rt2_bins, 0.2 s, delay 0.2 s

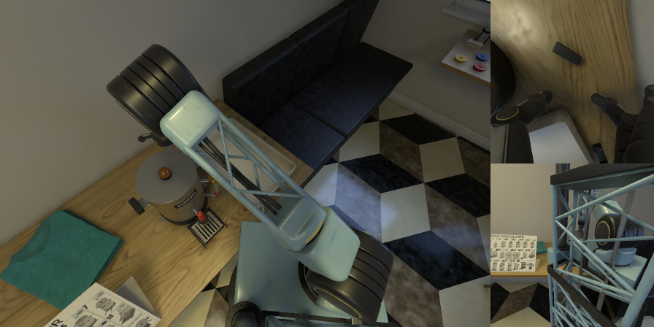R 550 604 74, 2 3 -100, 89 45 3, 71, tips 0 -49 176, 30 124 157, 0 46 178, -30 122 159. Base. Camera 7 209 924, 50 4 -86, 8 -100 0

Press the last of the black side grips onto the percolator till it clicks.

0 117 145 121 133 131 102 134 128 128 128 128 128 128 128 128 128 128 128 128 128 128 128
